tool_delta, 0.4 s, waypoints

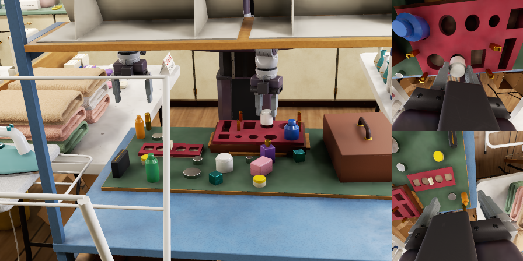R -231 557 1542, 0 100 0, -99 0 16, 94. L 197 647 1587, 0 100 0, -91 0 41, 41. Base. Camera 750, -2 40 91, 100 6 0

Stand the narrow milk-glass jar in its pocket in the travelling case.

R500500500500500500500 L500500505500500500492 B500500500
